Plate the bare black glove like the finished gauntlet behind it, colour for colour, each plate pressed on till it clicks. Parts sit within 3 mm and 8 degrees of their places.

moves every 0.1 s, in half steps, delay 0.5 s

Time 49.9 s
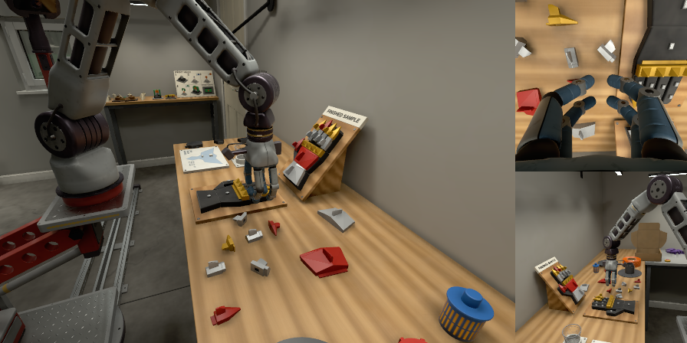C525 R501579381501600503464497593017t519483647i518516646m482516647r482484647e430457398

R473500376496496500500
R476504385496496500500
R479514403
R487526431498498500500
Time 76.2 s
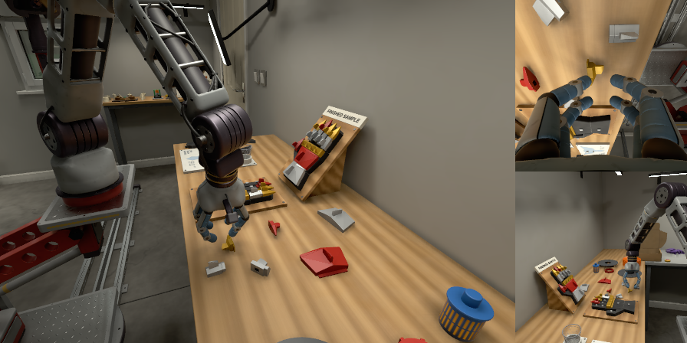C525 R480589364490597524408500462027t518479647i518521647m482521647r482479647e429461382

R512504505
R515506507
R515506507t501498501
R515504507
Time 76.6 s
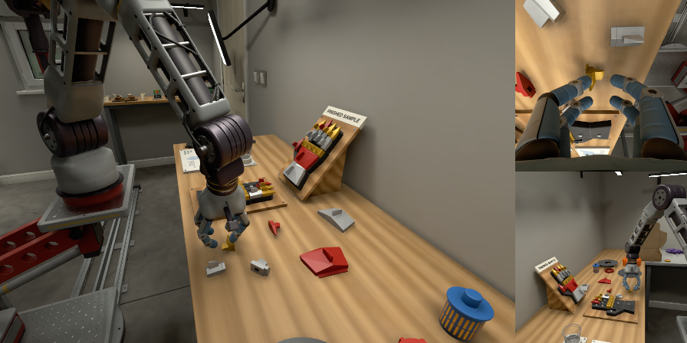C525 R480592364490597524408500462026t518479646i518521647m482521647r482479647e431463382

R517504507
R519502507
R519502507t500501500
R512500505
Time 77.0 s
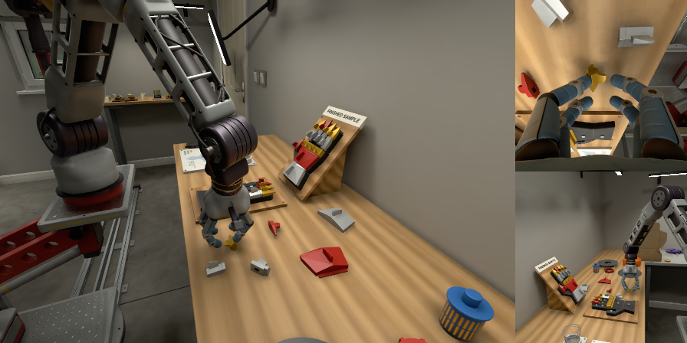C525 R483593365490597524408500462027t518479646i518521647m482521647r482479647e433464382

R506500504
hold
hold
hold
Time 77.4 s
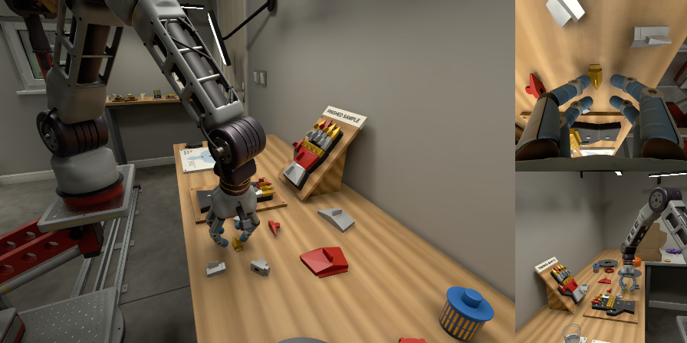C525 R487593366490597524408500462028t519478647i518521647m482521647r482479647e435465383

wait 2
R500500498500498500500t500505500i500495500m500496500r500503500
R500500496500496500500t500506500i500494500m500495500r500505500
Rt500506500i500494500m500495500
Rt500506500i500494500m500494500r500505500
Rt500506500i500494500m500495500r500505500
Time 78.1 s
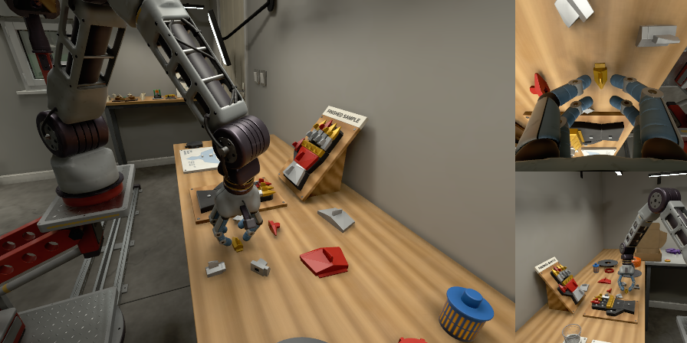C525 R488593367490597524408500462027t519478647i518521647m482521647r482479647e435465383

Rt500506500i500494500m500494500r500505500
Rt500506500i500494500m500494500r500505500
Rt500506500i500494500m500494500r500505500
Rt499501499i500499499m500494500r500505500
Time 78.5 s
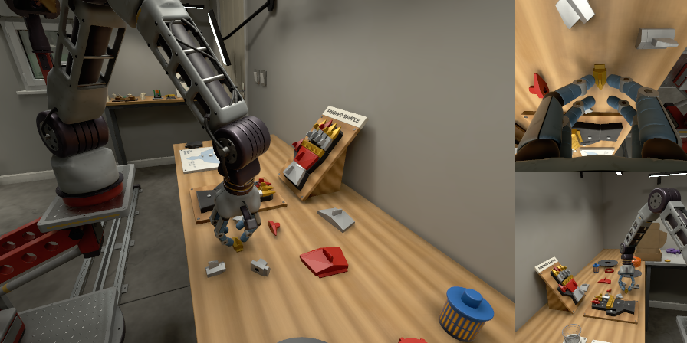C525 R488593366489597524408500460013t519486647i518515647m482516647r482484647e435466383

Rr500505500
Rr500505500
Rt500515494i500479491m500483491r500516492
R500498500500496500500t500527485i500463478m500467477r500531478
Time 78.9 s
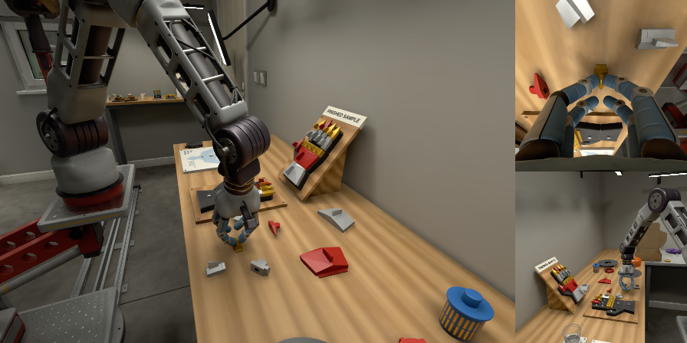C525 R488593366490597524408500460003t519491648i518510648m482509647r482489647e435465383

R500480500500486500500t501534478i500454466m500458465r500540467
R498460500500472500500i500455465
R496446506500450500500t500532478
R497442512500430500500m500460467
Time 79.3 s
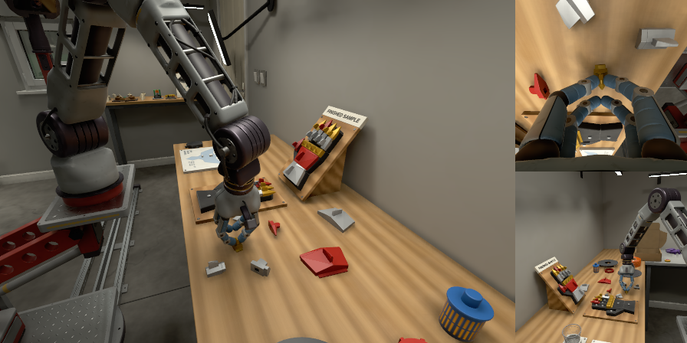C525 R488593366489597524408500460002t518492647i518510647m482505647r482494647e435466383

R499448520500420500500
R502456524500420502500
R502466530500420502500
R502474532500422500500
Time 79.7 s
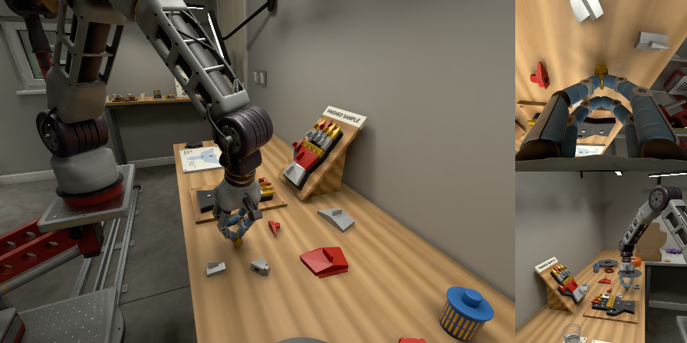C525 R487586367485597521419500442000t519494646i518509647m482504646r482495645e433463385

R504482534500422500500
R507488536500420502500
R509490535500420500500
R511494535500422500500
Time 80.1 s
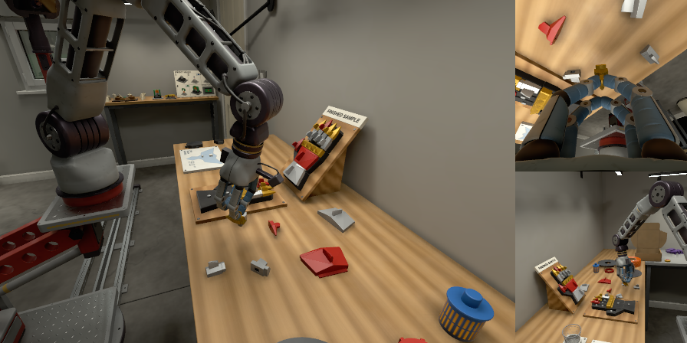C525 R487576371476597509465500406000t518494646i518509647m482504646r482495645e431459393

R510498533500422500500
R513500535500420500500
R511498535500420500500
R513500535500422500500
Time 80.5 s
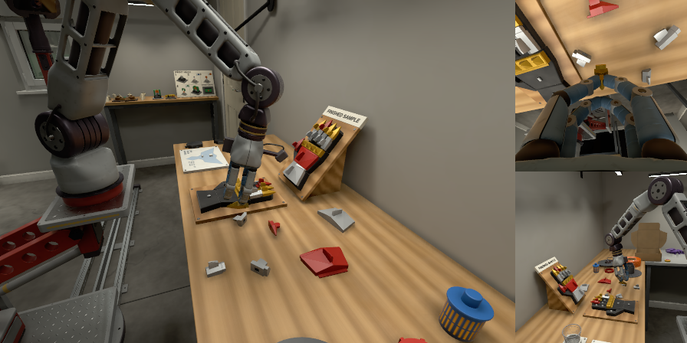C525 R488573378475597494523500403000t518494646i518509647m482504646r482495645e430457401

R513500535500422500500
R515500539500420500500
R513500541500420500500
R513500539500422500500
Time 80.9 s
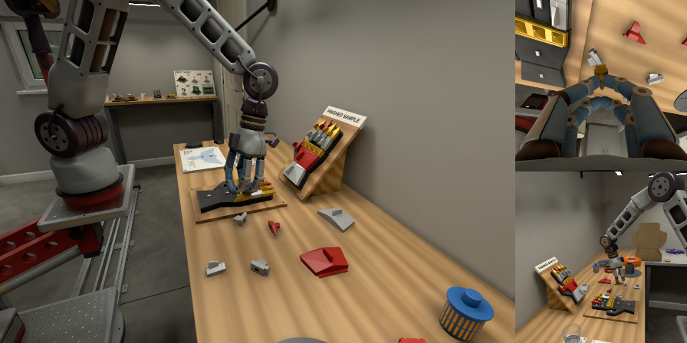C525 R491573385483597481573500432000t518494646i518509647m482504646r482495645e428454408

R515500541500422500500
R515500543500420500500
R513500545500420500500
R513500547500420500500
